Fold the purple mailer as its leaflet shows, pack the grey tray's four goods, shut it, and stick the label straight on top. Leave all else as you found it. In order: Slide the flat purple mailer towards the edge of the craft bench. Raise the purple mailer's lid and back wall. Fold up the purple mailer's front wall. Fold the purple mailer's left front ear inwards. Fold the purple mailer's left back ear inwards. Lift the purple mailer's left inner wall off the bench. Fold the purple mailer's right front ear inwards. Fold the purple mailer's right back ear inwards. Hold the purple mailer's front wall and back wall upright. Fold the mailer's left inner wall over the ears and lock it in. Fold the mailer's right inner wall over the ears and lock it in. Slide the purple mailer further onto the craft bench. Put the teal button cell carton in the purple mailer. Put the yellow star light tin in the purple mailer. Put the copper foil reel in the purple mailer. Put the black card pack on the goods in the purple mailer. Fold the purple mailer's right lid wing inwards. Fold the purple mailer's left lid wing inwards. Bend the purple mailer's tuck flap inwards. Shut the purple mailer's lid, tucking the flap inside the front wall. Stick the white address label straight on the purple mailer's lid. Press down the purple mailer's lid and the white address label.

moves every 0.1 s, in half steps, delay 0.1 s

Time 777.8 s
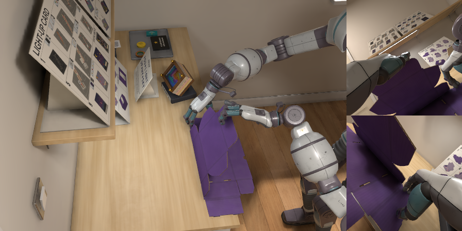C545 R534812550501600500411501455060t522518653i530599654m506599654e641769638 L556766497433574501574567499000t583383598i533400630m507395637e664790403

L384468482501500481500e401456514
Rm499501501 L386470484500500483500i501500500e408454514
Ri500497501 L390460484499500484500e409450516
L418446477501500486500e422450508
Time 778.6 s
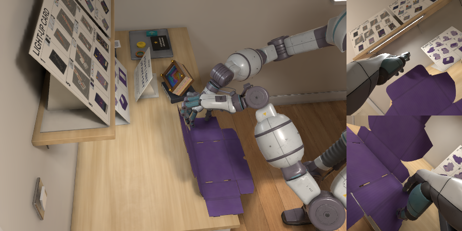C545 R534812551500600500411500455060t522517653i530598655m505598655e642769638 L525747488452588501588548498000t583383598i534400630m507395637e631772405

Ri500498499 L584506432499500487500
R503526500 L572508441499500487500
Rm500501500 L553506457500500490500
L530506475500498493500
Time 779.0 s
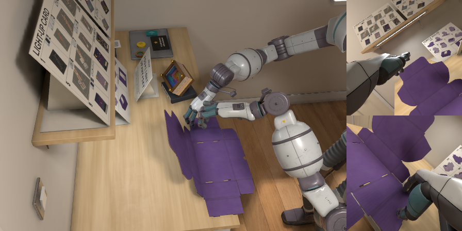C545 R534812551500600500411500455060t522518653i530597654m505599654e642769638 L542746475459591501591541498000t583383598i534400630m507395637e641771393

Ri499499500 L510504490499498494500
Ri499500500m500500501 L498504499
hold
Rt501503500
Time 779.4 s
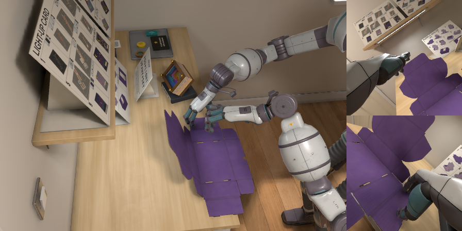C545 R534812550501600500411501455060t522518653i530597654m505599654e641769638 L547746471462593501593538498000t583383598i534400630m507395637e644771390

hold
Ri500501501
Rm501499501 L494506501
L493506500
Ri501502500
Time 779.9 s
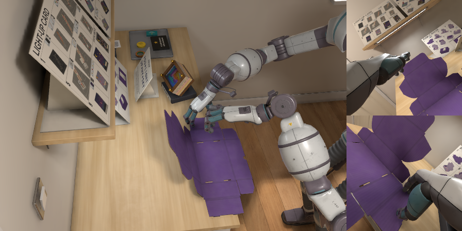C545 R534812551500600500411500455060t522518653i529597655m506599655e642769638 L547747471462593501593538498000t583383598i534400630m507395637e643771390

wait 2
Ri500502500 Lt502502501i499499502
Rt500503500m500499500 Lt513523515i499494512m500497503
Ri500502500 Lt509560539i498483522m500492508
Lt478595552i498473519m500486513
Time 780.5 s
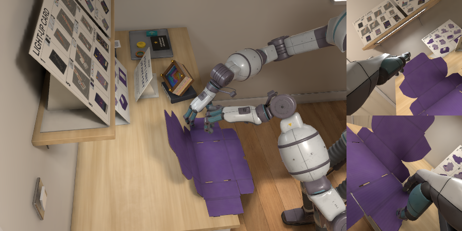C545 R534812551500600500411500455060t522518653i530598655m506599655e642769638 L546747471462593501593538498000t587387601i533398634m507394638e644771390

Ri500502500m500498500 Lt436606540i497478510m499480513
Rt500503500 Lt431577518i498490502
Lt453538502m499490504
Lt481516496m500497501
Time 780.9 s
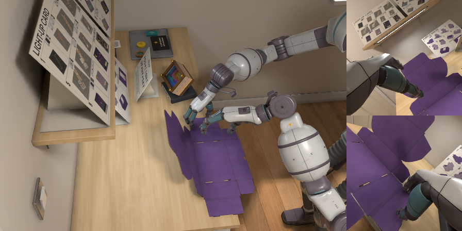C545 R534812551500600500411500455060t522518653i530598654m506599654e642769638 L546747471462593501593538498107t542498656i530369653m506373653e644771390

Lt493506498
Rt499503500i500503500
Ri500503500
Ri500503501
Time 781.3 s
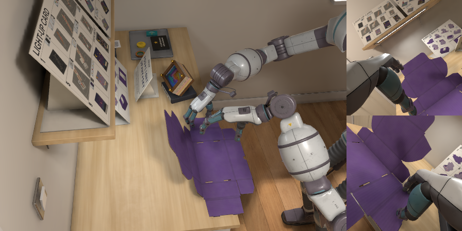C545 R534812551500600500411501455061t522518653i530599654m506599654e642769638 L546747471462593501593538498119t522514652i530371653m506370654e644771390

R503516500t500504500i500497500m500496500 L500508500t500497501i500507501m500503500
R503498500t500505500i500495500m500495500 L507520500500498503500t500494501i500511501m500507500e519506491
R504476495500496500500t500505500m500495500 L517536497499494504500t500491501i500513501m500510500
R505454484500488500500t500504500i500495500m500495500 L525550493499492504500t500489500i500511500m500511500
R506450472500480500500t500504500i500496500m500496500 L535560493500492507500t499489500i500510500m500511500
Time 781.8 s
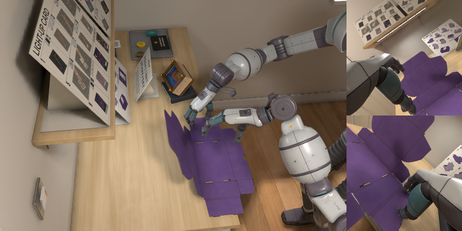C545 R534811550501600500411501454053t522522653i530595654m506594654e641768639 L548751471461592500592539500108t522508653i530382654m506376654e647773389

R507472463500472500500m500499500 L538566493500492507500t499489500i500511500m500511500
R508490459500468500500t501518497i500489498m500495499 L539570494500490507500t500489500i500511500m500511500
R508500459501468498500t500501500i500499500m500499500 L540568497500490510500t500489500i500511500m500511500e576528494
R505500459498470499500t500506499i500496500m500497500 L543570502499492512500t500489500i500511500m500511500e582524493
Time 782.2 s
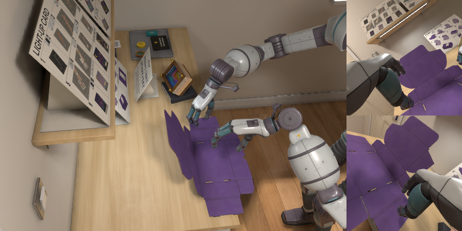C545 R536803543500600500421500439042t522528653i530589654m506591654e636765638 L555763469457590497590543506081t521494653i530395654m506390654e661779388

R506500458498468499500t499492501i500504501m500502500 L545566503498494513500t500489500i500505500m500511500e585522492
R507498456498468499500 L550564507498496516500t500490500i500505500m500506500
R509502457500468500500 L553562509497498518500t500497500m500505500
R508500459500470500500 L555562513497498518500t500498500m500504500
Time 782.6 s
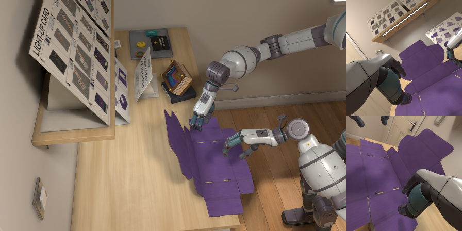C545 R537803535500600500437501423041t521528653i530589654m506590654e631764635 L564776470448585494585552510057t521481653i530404655m506403654e678784387

R507500460500468500500i500501500 L555558513497500520500m500501500e590512502
R505498459498468499500 L555558516497500520500t501490499i500507499m500503499e589508500
R506500458498468499500 L555560516497500520500t500499500i501500500m500501500e585506502
R506498458500470500500 L551562518497500520500t500495500i500503500m500503500e580506509
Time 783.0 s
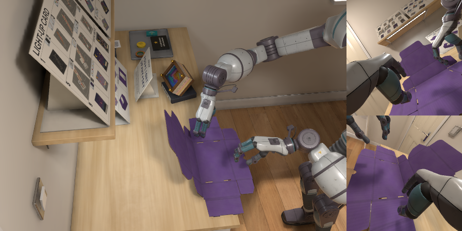C545 R538803526500600500456500410044t521526653i530590654m506590654e625764630 L574787472437577492577563509051t521478653i530408654m506406654e697787387

R508502459501468498500 L547566517497500520500t500503501i500496501m500500501e572506513
R505500459500468500500 L540568517499500519500t500502500i500498500e560506516
R506504458498468499500 L534574518499500519500m500499500e549508518
R508514459498472499500 L524574518499500519500
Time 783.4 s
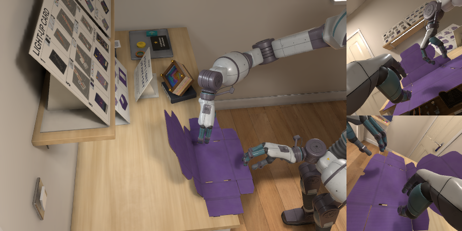C545 R539802517500600500477500403044t521526653i530590654m506590654e618764623 L584799475427567491567574508048t522476653i530408655m506407655e712788389

R507528463501478498500 L510572517498502516500
R506540472501484498500 L491558513499500512500
R506546482500492500500 L465532507
R503542492 L453512503499500502500
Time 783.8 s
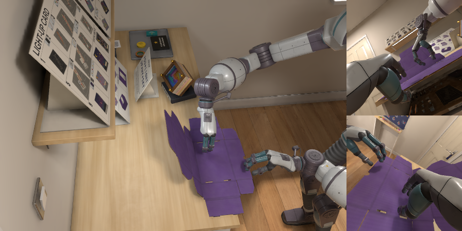C545 R541807509501600500494500400044t521526653i530590654m506590654e614766616 L586813479419558490558581507050t521478653i530407654m506407654e716791394

R504538495 L458502499e468506504
R502528494 L477500498
L490502497
Rm500500501 L496502499
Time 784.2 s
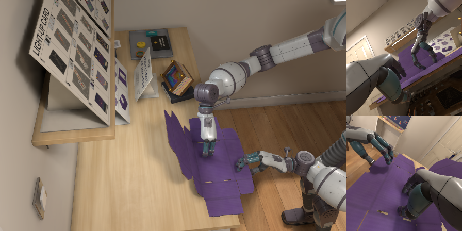C545 R541812508500600500495500400045t521524653i530589654m506590654e615767615 L578814479419557490557582507050t521478653i530407654m506407654e710793397

Rt501503501
Ri500503501
Rt501504500
Rt501504500
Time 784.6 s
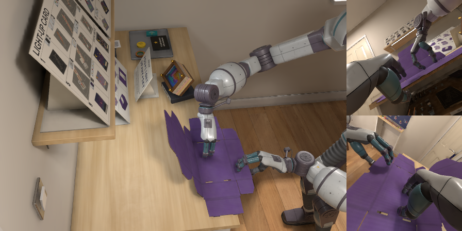C545 R541812508500600501495501400045t521524654i530589654m506591654e615767614 L578814479419557490557582507050t521478653i530407654m506407654e710793397

Ri501503501 L497498498
Rt501505500i501504501
hold
Rt501505500 L497500500
Rt501506500i500505502
Rm500499500 L497498500
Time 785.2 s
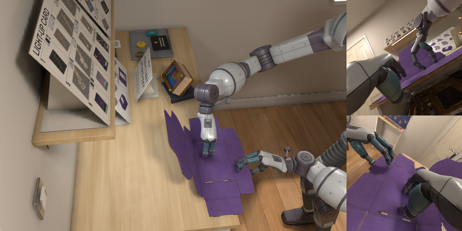C545 R541812508500600501495501400045t521524654i530589654m506591655e615767614 L578813479419557490557582507050t521478653i530407654m506407654e710793396

Rt501506499i500505501 L494478498501500498500
L490454497502500497500
Rt501506499i501506501 L480436497502500494500e481496491
Ri501506501 L472432497501500491500e471496492
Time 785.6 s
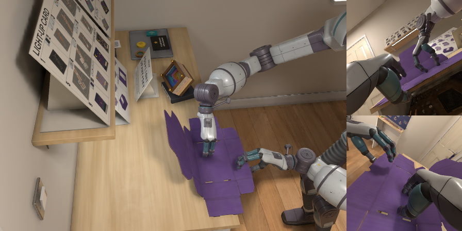C545 R541812508500600500495500400044t521525653i530589655m506590655e615768615 L577808479420559490558581507052t521480653i530407654m506407654e710793396

L459434495500500490500t500496500e459498495
L450444493500500490500t500492500e451502499
Rt500506499 L439458492501500491500t501490500e442502502
Rt500506499i501506500 L431472492501500491500t501487499e438502504
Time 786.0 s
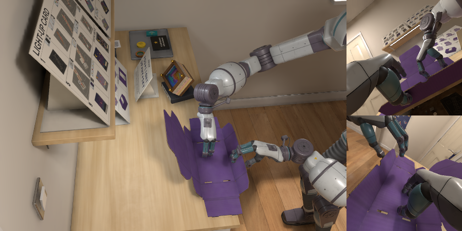C545 R541812508500600500494500400044t522525653i530590655m506590655e615767615 L569796478424564490564577507058t520485654i530407654m506407654e703792395

L425488490501500491500t502486499e438500507
Ri501504500 L425506490501500491500t503486499e442500508
Rt500504500 L434522492503500492500t503487499e454500509
Ri501501501m500501500 L450526493502500494500t503489499
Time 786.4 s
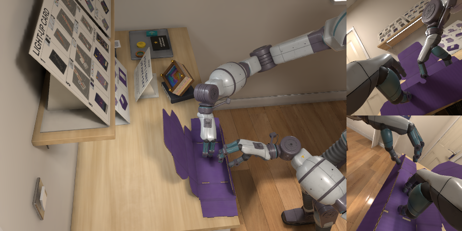C545 R541812508500600500494500400044t522528653i530594654m506590655e615768615 L556794476428569491568573508050t520478653i530407654m506407654e690792396

Ri501500501 L487512498500500500500
Rt500502501i501499501 L524492500499500504500t502496499
L562488506499500509500t502499500e551500491
Rt500502500i501499500 L586494508499500509500t501502500e568498488
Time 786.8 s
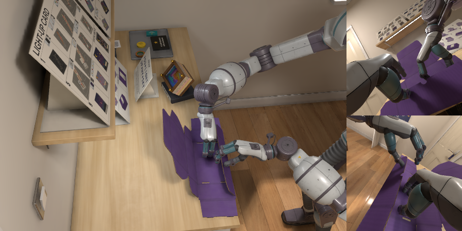C545 R541812508500600500494500400044t522528653i530593655m506591655e615768615 L556794476428569491568573508042t522469652i530407654m506407654e689793397

Rt500501500i501498500 L585500502500500500500t501504500e563494482
L569496491502500487500t500505500e540486475
Ri501497500 L544488477503498472500t499505501e510480470
Rt501501500 L526482472503498465500t498504501e485478469
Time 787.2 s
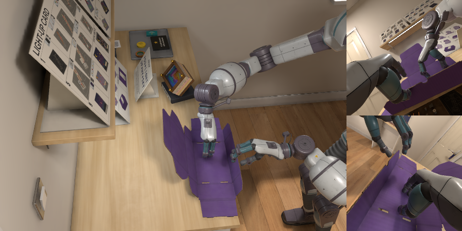C545 R541812508500600500494500400044t521527653i530592655m506591655e615768614 L572793476430571492570570509046t523473652i530407654m506407654e700791393

Rt501500500 L514482473504500468500e473480473
Ri500497500 L511486478503500472500
Ri500496500 L508488486503500480500t500501500
L503490492501500486500
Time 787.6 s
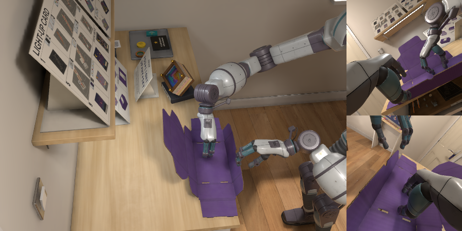C545 R541812507500600500494500400044t521526653i530592655m506591655e615768614 L576790471446584494583554510049t521477653i530407654m506407654e696787387

Ri500496499 L501496496
hold
hold
Rt501500500
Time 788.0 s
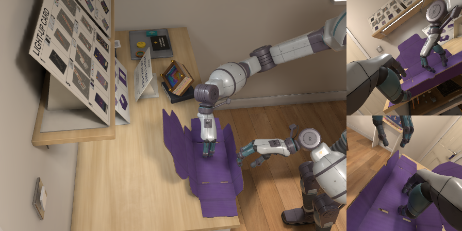C545 R541812508500600500494500400043t521527653i530590654m506591655e615768614 L577789470450586494586550510050t522477653i530407654m506407654e694786386

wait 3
Rt502500501i500498500 L496504502
hold
hold
Rt502499501
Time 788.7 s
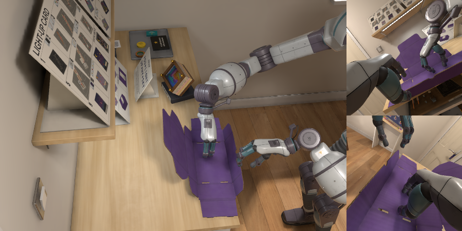C545 R541812507500600500495500400043t521527653i530590654m506591655e615768614 L577789470450586494586550510050t522477653i530407654m506407654e694786386

hold
Ri500499500 L496504495500502497500
L497508488502508494500
L494514481503516490500
Rt503498500 L491520471503524482500
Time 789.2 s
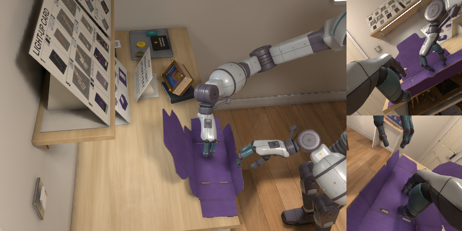C545 R541812508500600501495501400043t521527653i530590654m506591655e615768614 L577790469452588496587548507050t522477653i530407654m506407654e694785384

Ri500499501 L488524469503528480500
L484524471504530478500
L484524478505530479500e472420430
Rt503499501 L480524480505530479500
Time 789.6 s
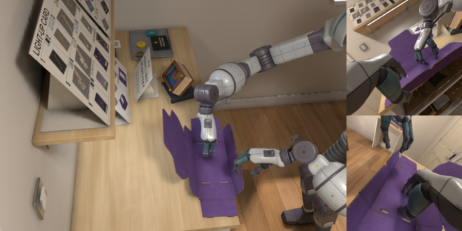C545 R541812507500600500495500400044t521526653i530589655m506591655e615768614 L575795464464593505593536490050t522477653i530407654m506407654e691772370

Ri500501500 L479524482507530478500
L476524482507530478500
L475524484505532479500
L475526487505532479500
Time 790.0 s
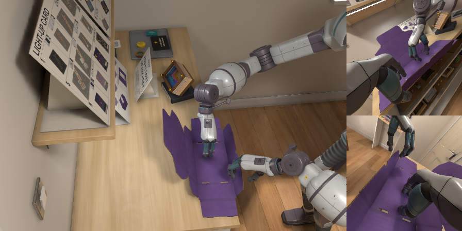C545 R541812507500600500495500400043t521526653i530589655m506591655e615768614 L572800461480597514593523471050t522477653i530407654m506407654e684758359

Rt503497500 L474524488505530476500
Ri499501500 L472524487505530476500
L461514486506522482500
L440496484504506491500
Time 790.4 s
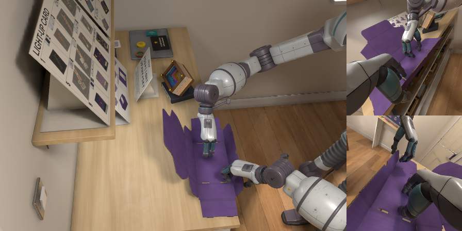C545 R541812507500600500495500400044t521526653i530589654m506591655e615768614 L568805459499598518587510452050t522477653i530407654m506407654e674748356

Ri500502500 L425482490502488497500
Rt504498501 L418476504500476500500
Ri500502501 L424482529498468499500t499499500e443536545
R502524504i500502501m500499500 L438488554496466492500
